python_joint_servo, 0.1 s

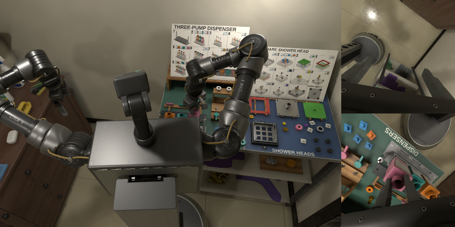R joints 113 27 -114 133 -66 6 153, 398 -187 1037, 0 1 -100, -64 77 0, 26. L joints 149 60 -132 128 -84 28 -113, 380 420 1167, 0 0 -100, 99 16 0, 110. Torso joints 798. Base. Camera -353 -112 2057, 59 4 -81, -1 -100 -6
right.servo_j([1.976, 0.473, -1.989, 2.320, -1.159, 0.113, 2.670])
right.gripper.move(0.026)
left.servo_j([2.601, 1.051, -2.304, 2.225, -1.465, 0.481, -1.966])
left.gripper.move(0.110)
torso.move(0.798)
base.move(0.000, 0.000, 0.000)

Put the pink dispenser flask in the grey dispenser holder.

right.servo_j([1.956, 0.474, -1.997, 2.313, -1.158, 0.091, 2.660])
right.gripper.move(0.023)
left.servo_j([2.600, 1.049, -2.304, 2.224, -1.464, 0.481, -1.965])
